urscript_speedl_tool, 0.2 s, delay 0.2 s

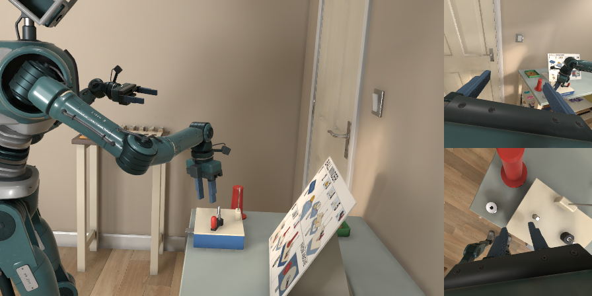R -23 474 1483, 13 99 8, 72 -4 -69, 43. L -268 217 1869, 96 7 -28, -28 17 -94, 110. Base. Camera 1363, 1 21 98, 100 -5 0

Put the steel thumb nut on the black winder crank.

speedl(in_tool([0.104, -0.095, 0.035, 0.13, -0.26, -0.45]), a=5) # right
rq_move(156) # right
speedl(in_tool([0.000, 0.000, 0.000, 0.00, 0.00, 0.00]), a=5) # left
rq_move(0) # left
set_base([0.000, 0.000, 0.00])
